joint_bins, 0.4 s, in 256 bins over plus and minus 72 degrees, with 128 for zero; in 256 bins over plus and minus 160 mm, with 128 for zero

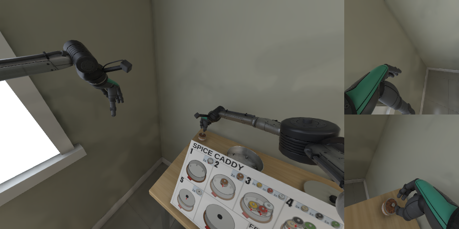R joints 81 38 -101 53 71 -37 36, 682 -320 965, 4 -1 -100, 99 -10 4, 21, tips 15 28 125, 24 63 126, 6 65 126, -10 40 66, -22 39 60. L joints 114 45 -98 97 77 -73 55, 554 150 1237, 0 0 -100, -100 0 0, 96, tips 15 12 123, 21 -106 124, 4 -106 125, -13 -107 122, -28 -104 102. Torso joints 381. Base. Camera 98 -13 1462, 84 -13 -53, -15 -99 0

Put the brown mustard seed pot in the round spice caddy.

124 125 129 122 129 131 125 36 128 132 128 128 125 127 128 127 127 128 128 128 128 128 127 128 128 128 128 128 128 128 255 128 128 128 128 128 128 128 128 128 128 128 128 128 128 128 128 128 128 128
